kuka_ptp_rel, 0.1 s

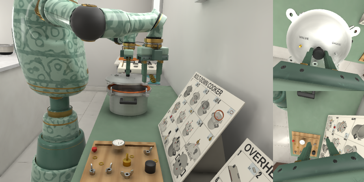R joints 69 65 -67 114 120 -116 -20, 413 -325 250, 0 1 -100, 97 26 0, 49. L joints 72 18 -80 110 115 -124 -55, 360 24 213, -2 1 -100, -12 -99 -1, 35. Torso joints 414. Base. Camera 233 -1112 422, 15 95 -27, 99 -14 4

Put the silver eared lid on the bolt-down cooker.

L: PTP_REL {A1 -0.52, A2 -0.91, A3 -0.02, A4 -1.30, A5 -0.84, A6 0.19, A7 -0.59}
L: GRIP(25.2)
